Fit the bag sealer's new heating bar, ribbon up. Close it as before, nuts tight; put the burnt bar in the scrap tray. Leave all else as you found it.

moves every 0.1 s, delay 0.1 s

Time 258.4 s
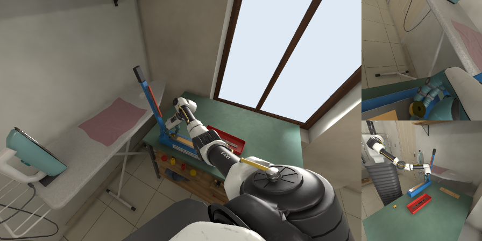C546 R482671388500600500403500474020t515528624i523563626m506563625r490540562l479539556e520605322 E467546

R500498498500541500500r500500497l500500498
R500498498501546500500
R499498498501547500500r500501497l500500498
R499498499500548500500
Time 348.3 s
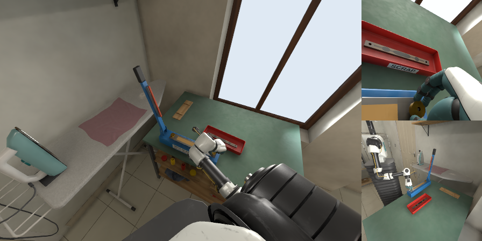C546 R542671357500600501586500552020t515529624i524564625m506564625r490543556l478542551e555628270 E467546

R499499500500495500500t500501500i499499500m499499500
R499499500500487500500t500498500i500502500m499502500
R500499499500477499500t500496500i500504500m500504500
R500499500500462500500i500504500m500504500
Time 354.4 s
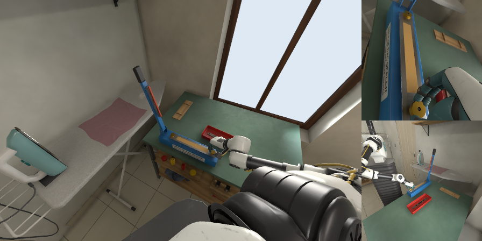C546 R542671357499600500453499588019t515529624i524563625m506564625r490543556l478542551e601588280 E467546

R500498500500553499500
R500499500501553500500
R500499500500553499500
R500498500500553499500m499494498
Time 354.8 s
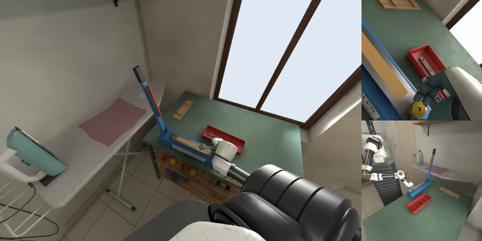C546 R542671357499600501520499598020t515528624i524563625m507564625r490543556l478542551e586611267 E467546

R500498500499553499500
R500498499500548499500
R500498499499540499500
R500498499500526499500
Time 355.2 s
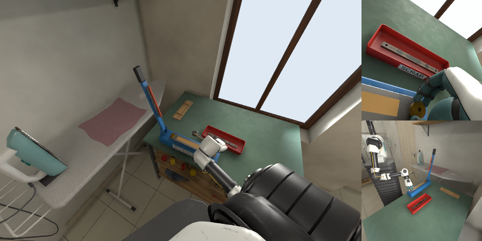C546 R542671357500600501576500565020t515528624i524563625m506564625r490543556l478542551e562626267 E467546

hold
hold
Rt501512497
Rt502514496m500493497
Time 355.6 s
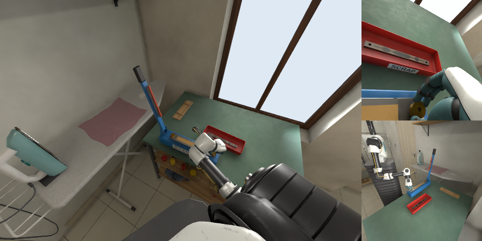C546 R542671357500600501586499551020t514528624i524562625m506564625r490543556l478542551e555628270 E467546

R500498499499499500500t501508498i499497499m500496498
R500498499499497500500t500501500i500499500m500499500
R500498499500491500500t500498500i500502500m500502500
R500498499500483500500t500496500i500504500m500504500
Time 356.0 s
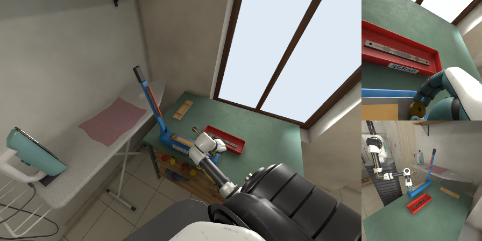C546 R542671357500600500585500553021t515527624i524563625m506564625r490543556l478542551e555628270 E467546

R500499499500471500500t499496500i500504500m500504500
R500499500500456500500
R499499500500444500500t499500500i500503500m500503500r500499502l500499501
R499498499500439500500t500501500m500502500r500498504l500498504
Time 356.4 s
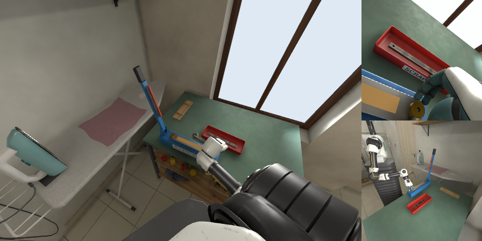C546 R543671357501600500555500584029t514523624i524567625m506568625r490543556l478542551e566624266 E467546

R498498499500438501500t501501500i500502500l501497504
R498498499500438501500t501500500r500499506l501499505
R497498500500441501500r500499505
R497498500500449501500r500500504l500500502
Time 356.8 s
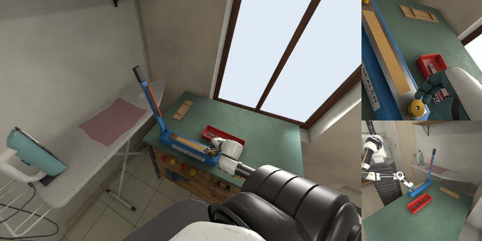C546 R542671357501600500478500598030t515524624i524569625m506570625r490541561l479539556e592603270 E467546

R498498501500456501500r500500502l500500502
R498498501500464501500r500500502
R499498501500470501500r500500502l500500502
R499498500500474500500
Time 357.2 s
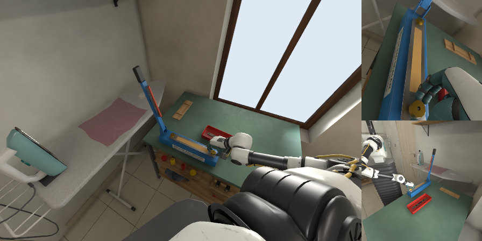C546 R542671357500600500430500571030t515524624i524569625m506570625r490540565l478539558e602583284 E467546

R500498500500476500500r500500501
R499499500500477500500l501500501
R499499499500477500500
R498498498500475500500
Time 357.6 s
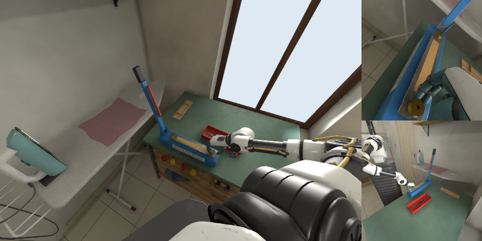C546 R542672357499600500411499546030t515524624i524569625m506570625r490540566l479539559e601575294 E467546

R498497498500473500500
R497498499499466500500
R497498499499459500500
R497498499499454500500
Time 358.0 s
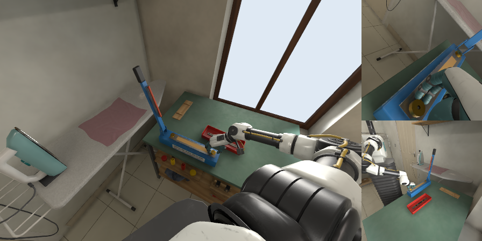C546 R542671357500600500400500509030t515524624i524569625m506570625r490540566l479539560e599579297 E467546

R498498499500452500500
R499499499500451500500
R499499499500453499500
R499499499500456499500
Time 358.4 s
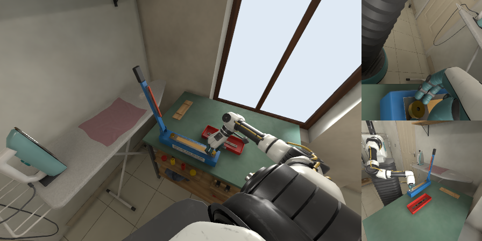C546 R542671357499600500414499449030t515524624i524569625m506570625r490540566l479539560e586597299 E467546

R500499499500471499500
R500499499499486499500
hold
hold
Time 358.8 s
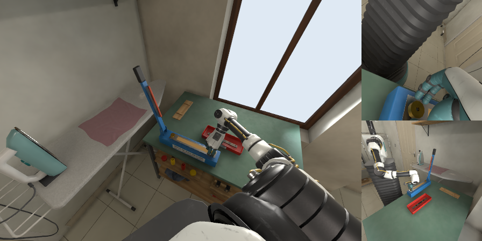C546 R542671357499600499436499423030t515524624i524569625m506570625r490540566l479539560e574606303 E467546

hold
hold
Rt500504500i500496500m500495500
Ri500495500
Rt500504500m500495500
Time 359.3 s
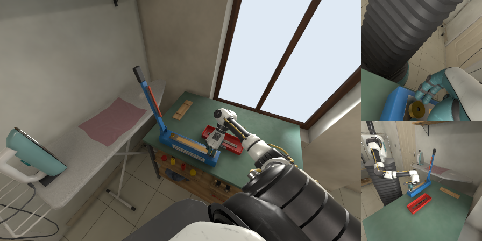C546 R542671357499600499436499423029t515524624i524569625m506569625r490540566l479539560e574606304 E467546

R500499499t500504500i500495500m500495500
Rt500499500i500495500m500495500
Ri499500500m500497500
Rt501507498i499497498m500497498r500500499l500500499
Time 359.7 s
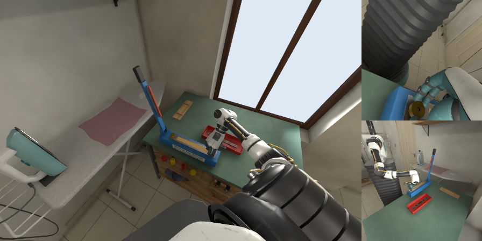C546 R542671357499600499436499423021t515527625i524564626m506563626r490540566l479539560e574606304 E467546

Rt502516496i499494498m500495497r500500497l500500497
R500499500501501500500t502519495i499492498m500493497
R499498500500506500500t501514497i499493499m500494498r500500497
R499498499500514500500i499493498r500500497l501501498
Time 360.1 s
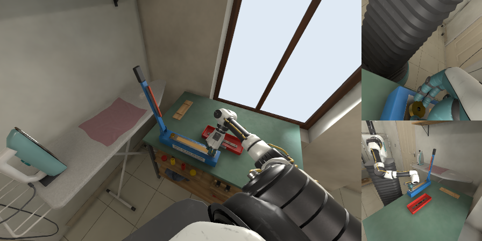C546 R542671357499600499436499424019t515529624i524564625m506563625r490540564l479539557e574606303 E467546

R499498499500525499500m500493497l501501498
R500499499501535500500t502514496r500500497l501501498
R500499499500540500500t503515496i499492498r500500497l500500498
R500498499500541500500t503517495m499492497l500500498
